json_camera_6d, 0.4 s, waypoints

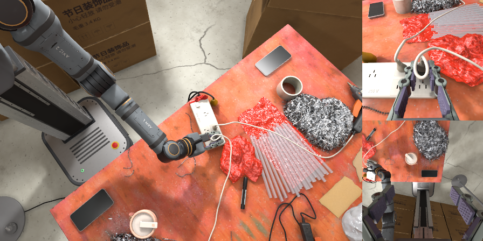R -179 268 388, 1 27 96, -77 61 -16, 106. L 139 69 976, 79 -16 59, 35 91 -23, 21. Camera 1012, -1 -27 -96
{"right": {"position": [-0.179, 0.268, 0.388], "rotation": [0.635, 0.743, -0.213, -0.773, 0.613, -0.164], "gripper": 0.106}, "left": {"position": [0.139, 0.069, 0.976], "rotation": [0.501, -0.391, -0.772, 0.352, 0.907, -0.231], "gripper": 0.021}}

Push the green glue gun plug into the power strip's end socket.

{"right": {"position": [-0.186, 0.268, 0.389], "rotation": [0.635, 0.742, -0.216, -0.773, 0.614, -0.162], "gripper": 0.106}, "left": {"position": [0.141, 0.072, 0.991], "rotation": [0.531, -0.395, -0.749, 0.351, 0.908, -0.230], "gripper": 0.012}}
